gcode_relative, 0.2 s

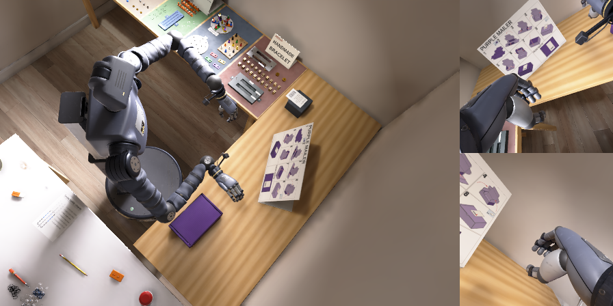R 549 -292 165, 42 -65 -63, 48 -43 76, 30, tips 15 24 124, 21 69 125, 4 69 125, -13 70 121, -27 72 109. L 517 118 203, -6 -9 -99, -81 58 0, 25, tips 15 -27 124, 21 -67 125, 4 -67 125, -12 -67 122, -27 -70 109. Base. Camera 325 -619 1683, 12 34 -93, 99 -9 10

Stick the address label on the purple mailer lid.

T1 G91 G1 X-0.4 Y0.7 Z-0.2 A0.0 B0.0 C0.0 S30.3
T2 G91 G1 X0.0 Y0.0 Z0.0 A0.0 B0.0 C0.0 S24.7
M100 (base) 0.0 0.0 7.3
